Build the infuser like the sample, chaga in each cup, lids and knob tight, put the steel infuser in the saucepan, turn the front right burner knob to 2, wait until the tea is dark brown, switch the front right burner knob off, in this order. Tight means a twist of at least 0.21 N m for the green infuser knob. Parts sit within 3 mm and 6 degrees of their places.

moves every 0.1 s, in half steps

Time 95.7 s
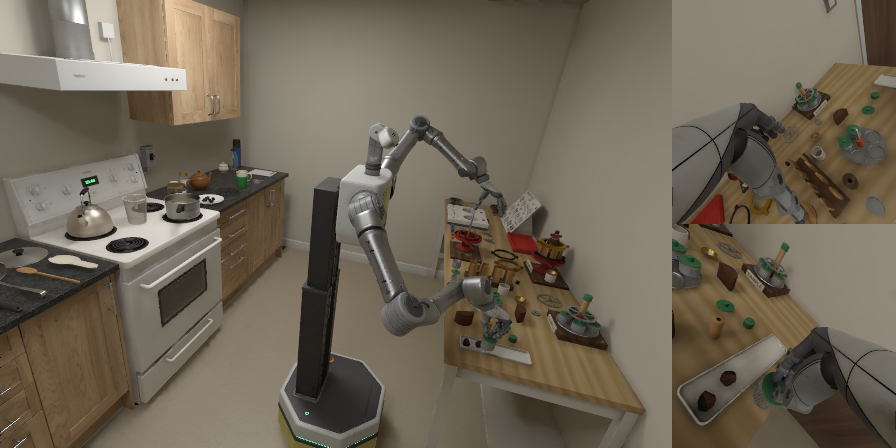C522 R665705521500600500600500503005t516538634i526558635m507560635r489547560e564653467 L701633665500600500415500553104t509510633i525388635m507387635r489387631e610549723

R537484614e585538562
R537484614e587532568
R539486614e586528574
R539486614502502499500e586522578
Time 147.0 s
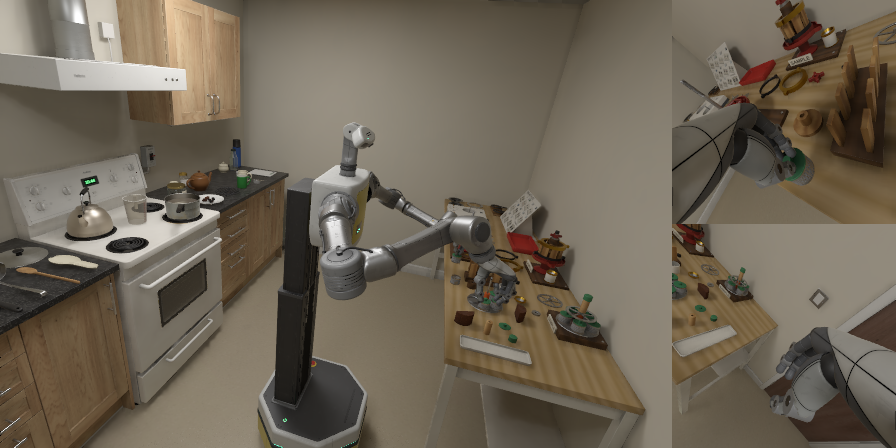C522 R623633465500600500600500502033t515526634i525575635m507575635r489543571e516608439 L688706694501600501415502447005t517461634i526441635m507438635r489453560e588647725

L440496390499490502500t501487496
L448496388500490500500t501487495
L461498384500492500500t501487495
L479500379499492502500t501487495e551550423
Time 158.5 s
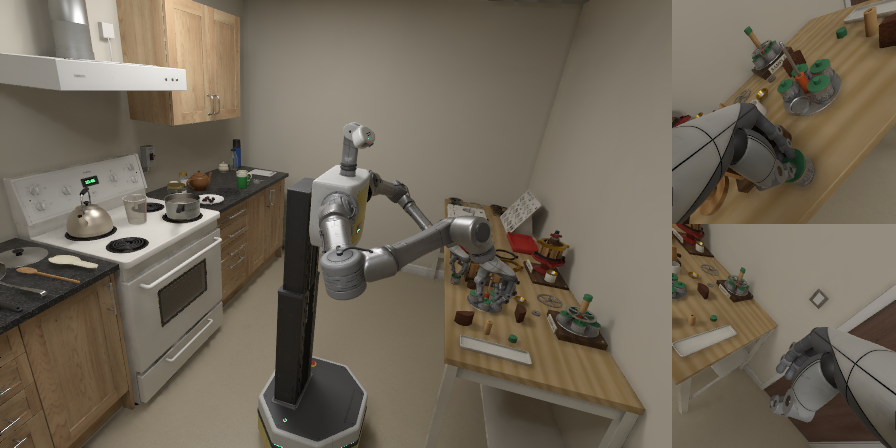C522 R623633465500600500600500502033t515526634i525575635m507575635r489543571e516608439 L679719659500600500414500551006t516463634i525443635m507440635r489453560e595636726

L498518499t498487496
L498520501t498487496
Lt497487496
L497520503t501486496m500506497
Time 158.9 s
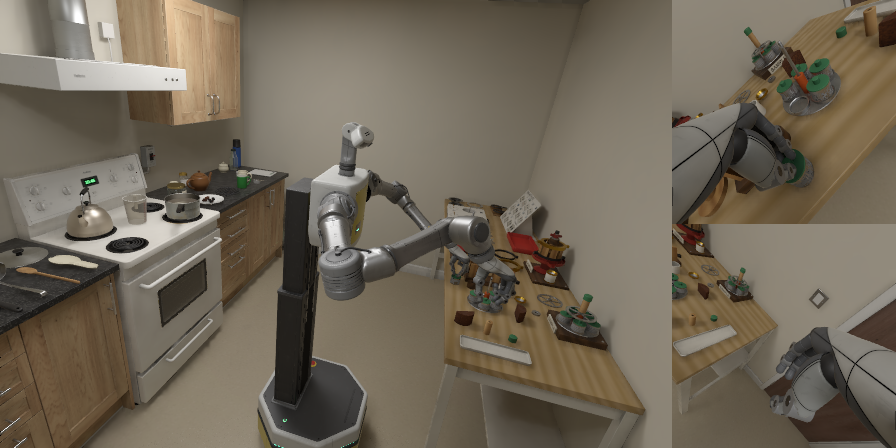C522 R622633464500600500600500502033t515526634i525575635m507575635r489543571e516608439 L679720658501600500414501551005t516464634i525444635m506441635r489453560e595637725

L497520503t501486496
Lt501486496
Lt501486496
Lt501486496
L497508503t501486496
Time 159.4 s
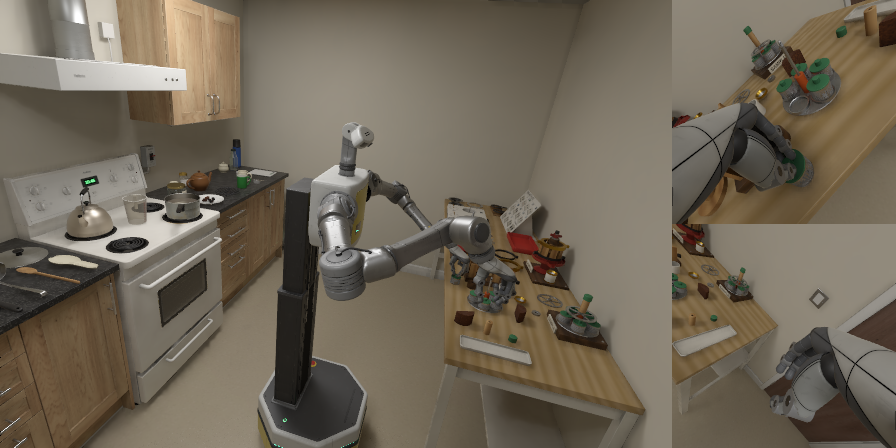C522 R622633464500600500600500502033t515526634i525575635m507575635r489543571e516608439 L679720658500600500414500551005t516464634i525444635m506441635r489453560e596637725

L496490501t501486496
L498474501t501486496
L498466501t501487496m500507497
L504464491t501487496i499506497
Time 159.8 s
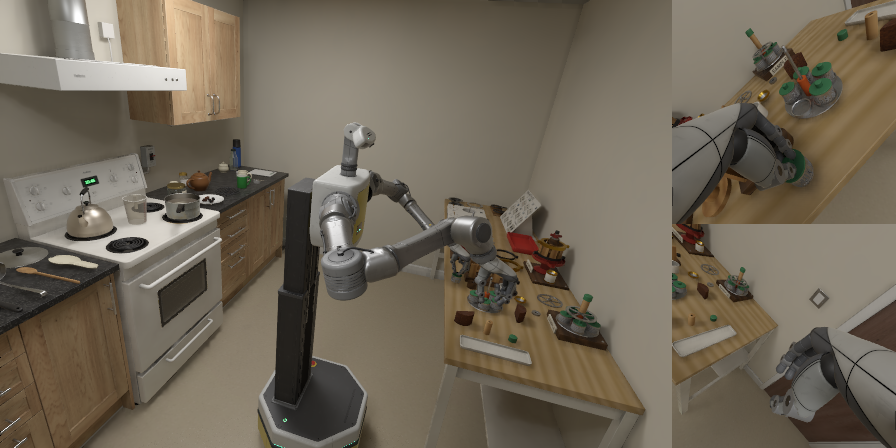C522 R623634465499600500600501502033t515526634i525575635m507575635r489543571e516608439 L680717658500600500414500551005t516463634i525443635m506440635r489453560e595634726

L517458472t501487496e529482486
L536460444t501487496
L555472416t501487496
L568488400t501487496
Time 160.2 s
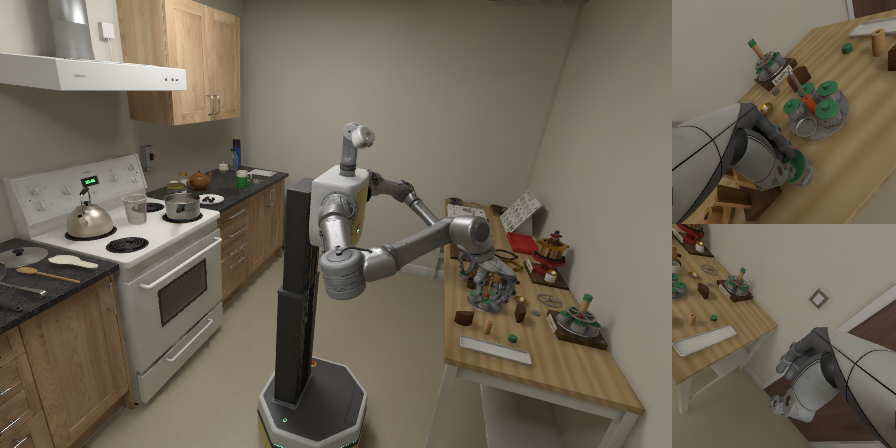C522 R623633465500600500600500502033t515526634i525575635m507575635r489543571e516608439 L687709647500600500414500551005t516463634i525443635m507440635r489453560e604634719

L568498396t501487496
L555512414
L534526443
L515526473
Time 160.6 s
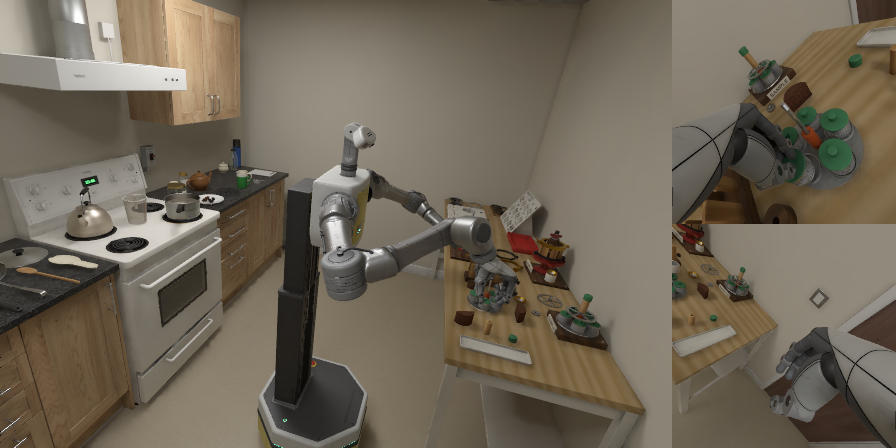C522 R623634464500600500600500502033t515526634i525575635m507575635r489543571e516608439 L700712628499600500414499551005t516463634i525443635m507440635r489453560e616642703

L504514493
hold
hold
hold
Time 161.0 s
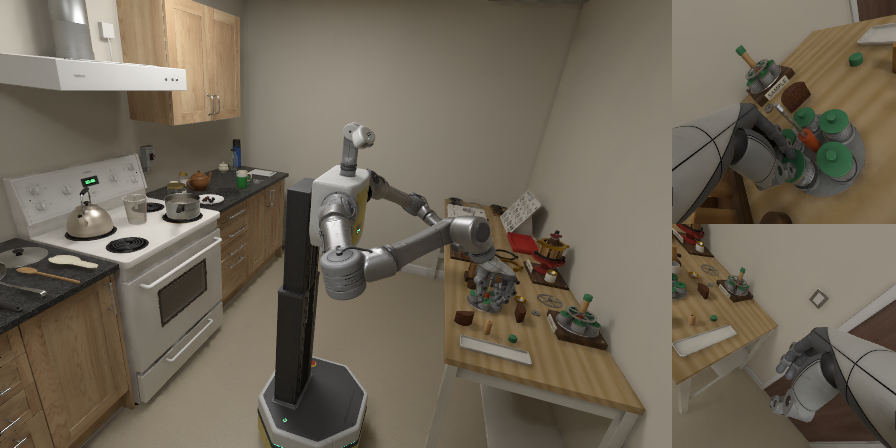C522 R623633464500600500600500502033t515526634i525575635m507575635r489543571e516608439 L700714627500600500414500551005t516463634i525443635m507440635r489453560e616644701

hold
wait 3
L497502505
L497508505
L499512502
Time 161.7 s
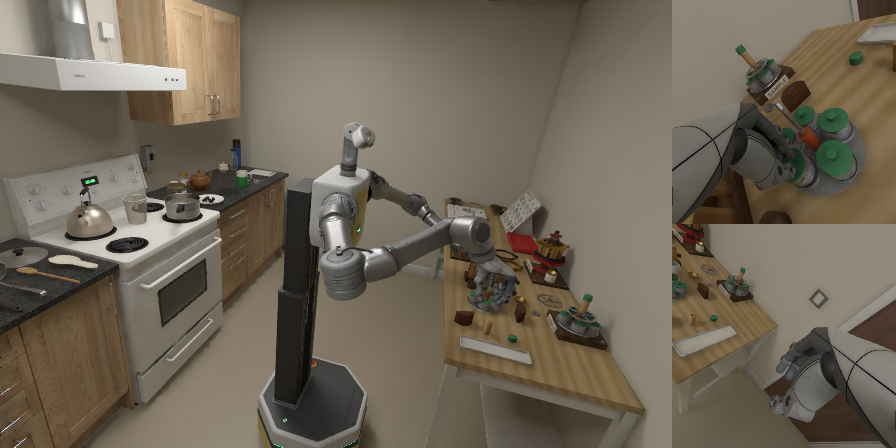C522 R623633464500600500600500502033t515526634i525575635m507575635r489543571e516608439 L700715628500600500414500551005t516463634i525443635m507440635r489453560e616644701

L498512501
L498512501
L498510501
hold
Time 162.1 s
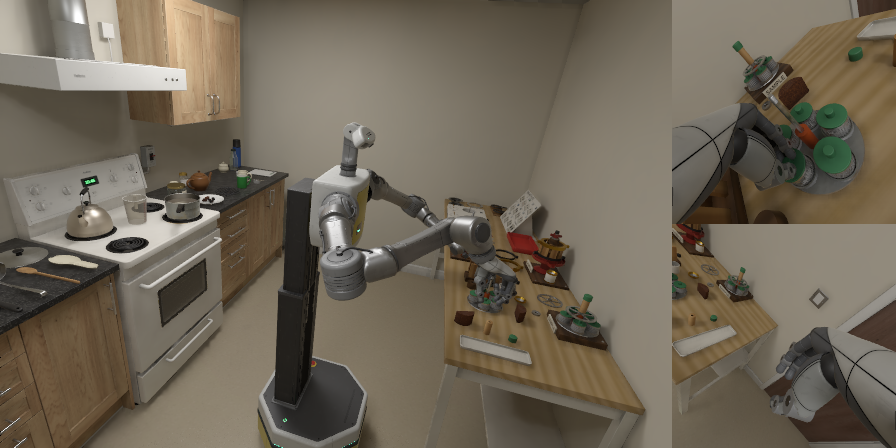C522 R623633464500600500600500502033t515526634i525575635m507575635r489543571e516608439 L700718627500600500414500551005t516463634i525443635m507440635r489453560e616646700

hold
hold
L499498502t501493498i499503499m500504498
Lt500499500i500501500m500501500
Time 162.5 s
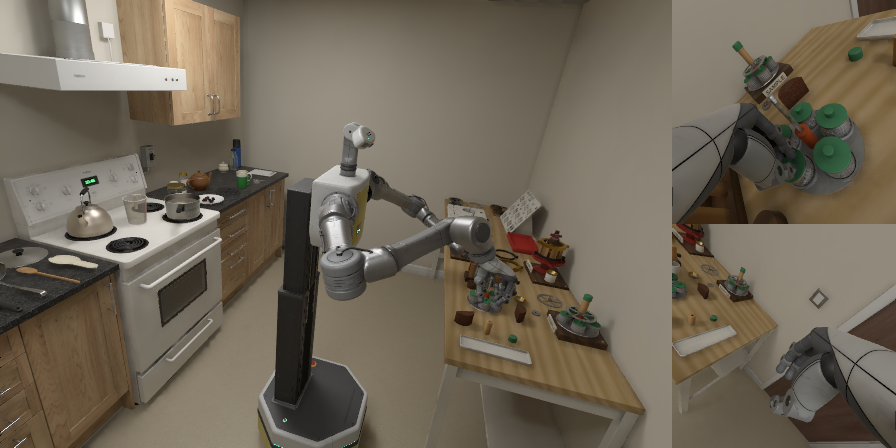C522 R623633464500600500600500502033t515526634i525575635m507575635r489543571e516608439 L700718628500600500414500551006t516463634i525443635m507440635r489453560e616646700

L499498502t500501500i500499500m500499500
hold
Lt500501500i500499500m500499500
Li500499500m500499500
L499496502t499505500i500494500m500494500
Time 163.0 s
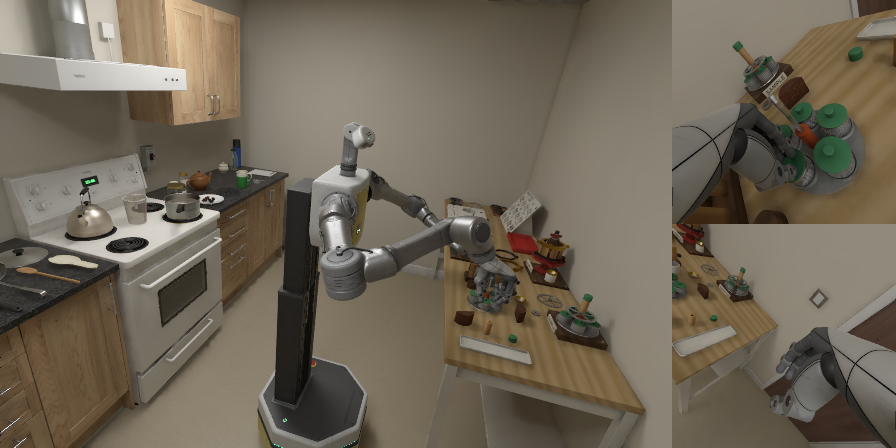C522 R623633464500600500600500502033t515526634i525575635m507575635r489543571e516608439 L700718628500600500414500551010t516465634i526441635m507438636r489453560e616646700

L498492501t498510500i500486500m500489500r500502505
L507470496496496501500t498512500i500484500m500488500
L523450487494490502500t499506500i500490500r500501506
L553450473488478503500t500501500r500501506e534486457
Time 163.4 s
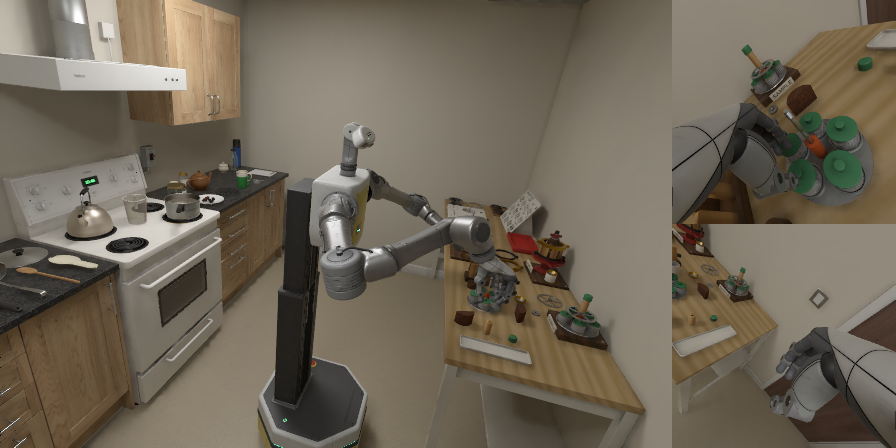C522 R623633465500600500600500502033t515526634i525575635m507575635r489543571e516608439 L705711626499600496411501546035t514476634i526425635m507425635r489455567e617644700

L576462454481468505500t500498500e544500427
L577470433479462506500r500501503
L564476416479460506500
L538484406479460506500t500499500
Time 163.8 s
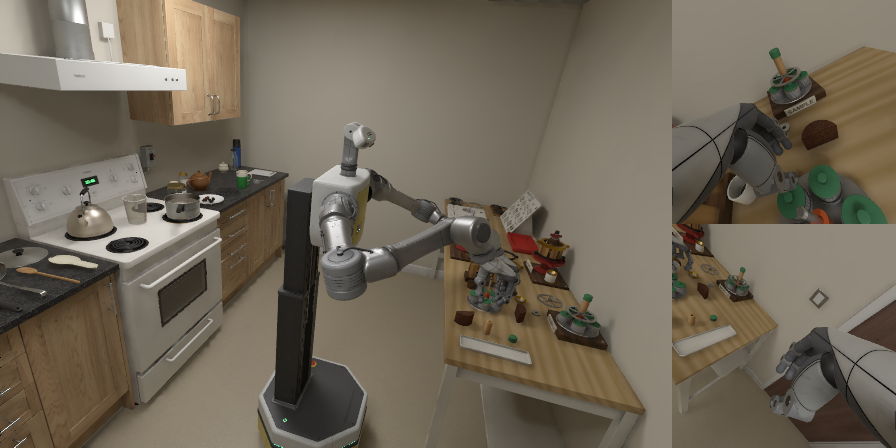C522 R623634464500600500600500502033t515526634i525575635m507575635r489543571e516608439 L720705609497598480402501519034t514474634i526425635m507425635r489456571e626645683

L517496406480462503500r500500501
L505516434486472502500
L499532467492482500500
L499528490496492499500
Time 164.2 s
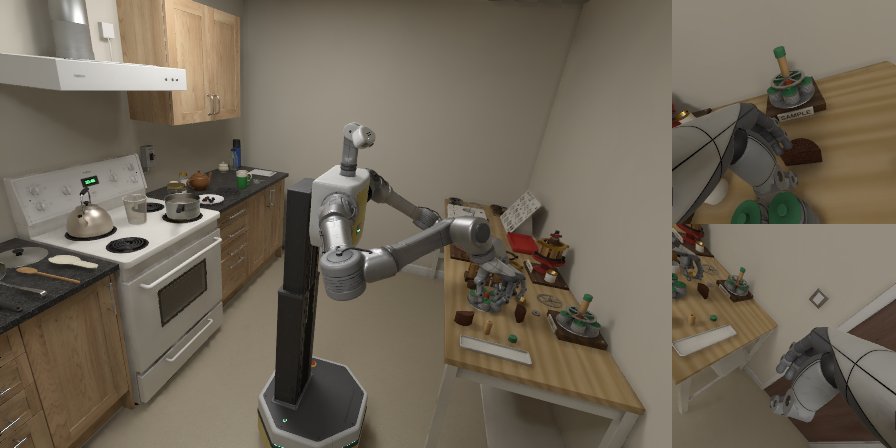C522 R623633464500600500600500502033t515526634i525575635m507575635r489543571e515607439 L721709596499596471400499501033t515474634i526425635m507425635r489456572e627652669

hold
hold
hold
hold
hold
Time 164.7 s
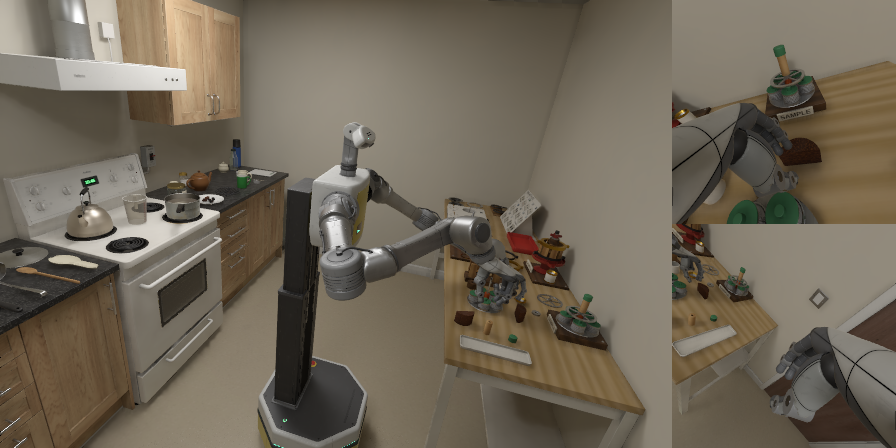C522 R623633464500600500600500502033t515526634i525575635m507575635r489543571e515607439 L722710596499596470400500501033t515474634i526425635m507425635r489456572e626653668

B502502500
B508507500
B516514500
B524522500
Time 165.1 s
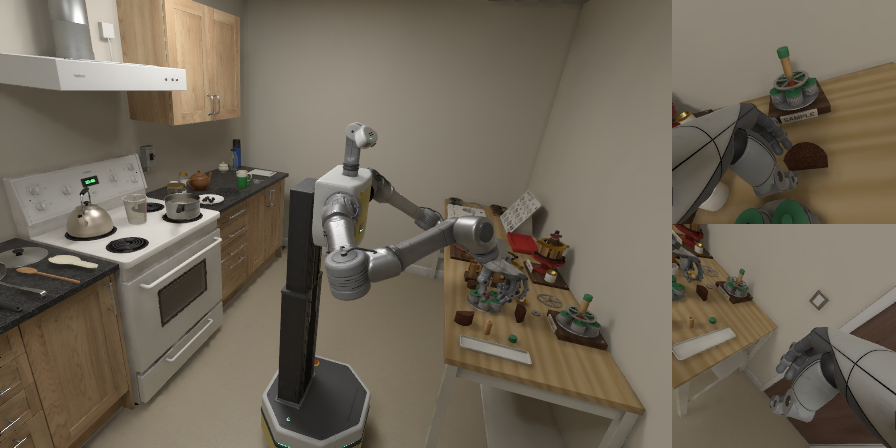C522 R627633466500600500600500502033t515526634i525575635m507575635r489543571e520608441 L727709599500596471400500501033t515474634i526425635m507425635r489456572e630654669

B532529501
B539535501
B543539500
B546542500
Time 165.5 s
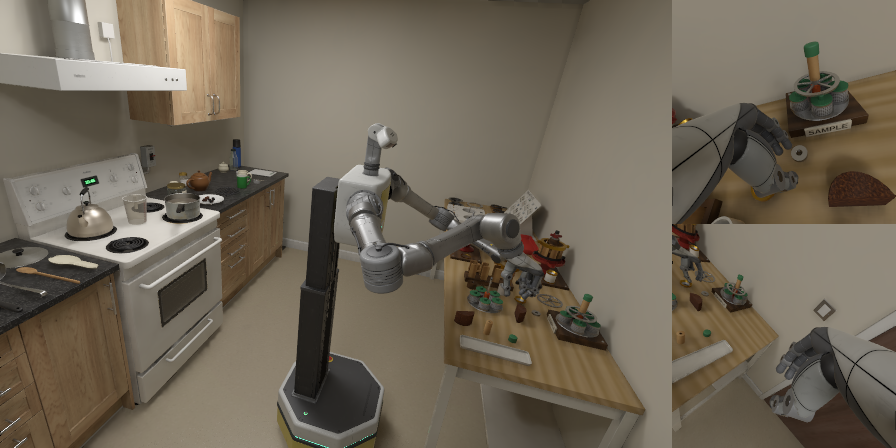C522 R650634478500600500600500502033t515526634i525575635m507575635r489543571e540608451 L749710610499596470400500501033t515474634i526425635m507425635r489456572e650653679

B548544501
B549544501
B547542500
B545540500
